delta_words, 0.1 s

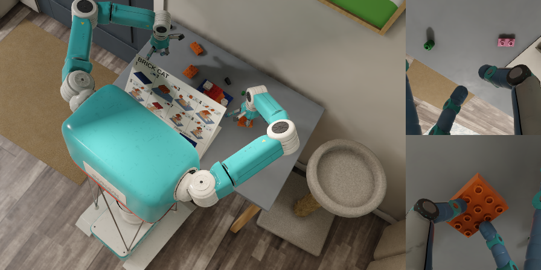R 373 1652 785, 0 100 0, 8 0 100, 23, tips 0 -18 123, 87 0 116, 0 18 123, -85 0 117. L -14 1594 1061, -4 100 3, 79 6 -61, 21, tips 0 17 123, 93 0 111, 0 -18 123, -96 0 109. Base. Camera 1732, 10 92 39, 99 -11 0

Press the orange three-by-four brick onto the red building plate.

R left 2 up 16 away 47 ccw 14 close 14t500504498i502500499m500494498r500500500 L down 10 near 11 tipaway 1 ccw 22 tipleft 2 close 9t500495500i503500497m500505500r500500500 B500500500
